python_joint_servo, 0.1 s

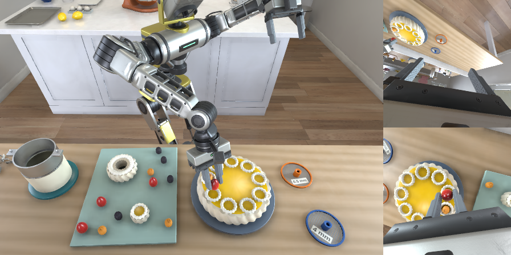R joints -49 138 30 80 -67 52 39, 578 -374 134, 36 -10 -93, -28 -96 -1, 28. L joints 125 38 -81 96 -82 85 -142, 480 105 385, 56 -26 -79, 42 91 0, 110. Torso joints 371. Camera 768 -677 692, -49 52 -70, 72 69 1
right.servo_j([-0.851, 2.416, 0.527, 1.394, -1.177, 0.911, 0.673])
right.gripper.move(0.028)
left.servo_j([2.177, 0.664, -1.419, 1.678, -1.429, 1.492, -2.473])
left.gripper.move(0.110)
torso.move(0.371)

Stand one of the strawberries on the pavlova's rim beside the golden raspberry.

right.servo_j([-0.865, 2.422, 0.516, 1.401, -1.191, 0.889, 0.689])
right.gripper.move(0.027)
left.servo_j([2.177, 0.663, -1.419, 1.677, -1.429, 1.492, -2.474])
